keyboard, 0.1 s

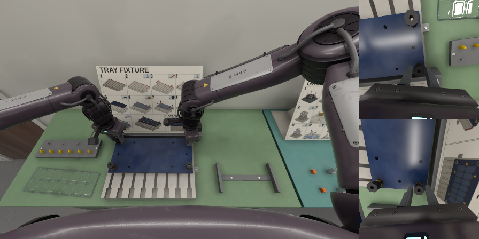R 41 587 313, 0 100 -1, -16 1 99, 33. L -277 587 314, 0 100 0, -98 0 22, 34. Base. Head 0 54. Camera 671, 0 81 58, 100 0 0

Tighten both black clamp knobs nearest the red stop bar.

R> q1 x33 L> q2 x34
